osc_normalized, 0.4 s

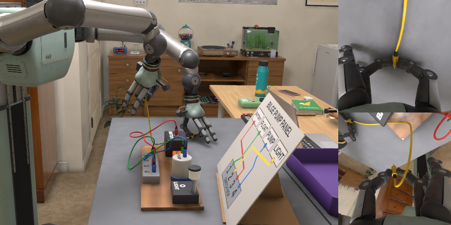R 489 -4 198, -27 38 -89, -42 -88 -24, 6, tips 0 -13 144, 23 78 145, 0 10 146, -23 78 145. L 634 184 8, 11 -6 -99, -87 47 -13, 6, tips 0 13 128, 23 -94 137, 0 -10 130, -23 -91 138. Base. Camera 953 -1317 551, -26 92 -28, 96 28 3

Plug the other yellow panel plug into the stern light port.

[0.127, -0.247, 0.009, -0.074, 0.057, -0.427, 1.00, 0.000, 0.000, 0.000, 0.000, 0.000, 0.000, 0.000, 0.000, 0.000, 0.000, 0.000, 0.000, -0.092, -0.066, 0.237, -0.107, 0.066, -0.080, 1.00, 0.000, 0.000, 0.000, 0.000, 0.025, 0.016, 0.000, 0.000, 0.000, 0.000, 0.044, 0.020, 0.000, 0.000, 0.000]
